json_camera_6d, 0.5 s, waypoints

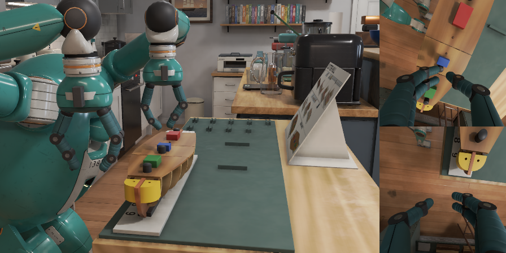R -171 58 710, 2 97 23, 100 -2 0, 35, tips 0 -27 146, 12 25 146, -12 26 146. L -60 -10 963, 1 98 22, 99 -4 16, 11, tips 0 15 145, 12 -14 146, -12 -14 146. Base. Camera 384, 0 -97 -23
{"right": {"position": [-0.171, 0.058, 0.710], "rotation": [-0.010, -0.234, 0.972, 1.000, -0.022, 0.005], "gripper": 0.035, "thumb": [0.000, -0.027, 0.146], "index": [0.012, 0.025, 0.146], "middle": [-0.012, 0.026, 0.146]}, "left": {"position": [-0.060, -0.010, 0.963], "rotation": [-0.165, -0.216, 0.962, 0.986, -0.042, 0.160], "gripper": 0.011, "thumb": [0.000, 0.015, 0.145], "index": [0.012, -0.014, 0.146], "middle": [-0.012, -0.014, 0.146]}, "base": [0.000, 0.000, 0.000]}

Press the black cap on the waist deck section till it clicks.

{"right": {"position": [-0.171, 0.058, 0.710], "rotation": [-0.010, -0.233, 0.972, 1.000, -0.014, 0.006], "gripper": 0.035, "thumb": [0.000, -0.027, 0.146], "index": [0.012, 0.025, 0.146], "middle": [-0.012, 0.026, 0.146]}, "left": {"position": [-0.038, -0.059, 1.069], "rotation": [-0.161, -0.218, 0.963, 0.987, -0.038, 0.156], "gripper": 0.040, "thumb": [0.000, 0.033, 0.146], "index": [0.012, -0.032, 0.147], "middle": [-0.012, -0.032, 0.147]}, "base": [0.000, 0.000, 0.000]}
